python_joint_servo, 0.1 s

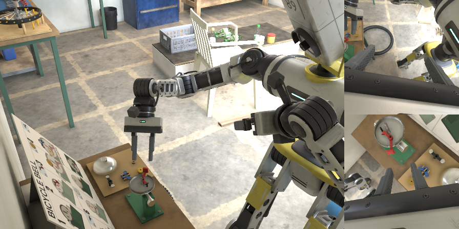R joints 33 53 -19 108 -104 83 -19, 483 -253 950, 37 44 -82, 77 -64 0, 38. L joints 75 33 -39 110 -55 90 -30, 316 34 1169, -34 -73 -60, -91 42 0, 110. Torso joints 390. Camera 851 434 1621, -48 -68 -56, -81 58 -1
right.servo_j([0.583, 0.919, -0.327, 1.885, -1.809, 1.455, -0.332])
right.gripper.move(0.038)
left.servo_j([1.314, 0.580, -0.685, 1.914, -0.955, 1.568, -0.520])
left.gripper.move(0.110)
torso.move(0.390)

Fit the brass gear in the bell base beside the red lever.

right.servo_j([0.439, 0.980, -0.224, 1.787, -1.646, 1.386, -0.641])
left.servo_j([1.313, 0.580, -0.686, 1.914, -0.955, 1.568, -0.521])
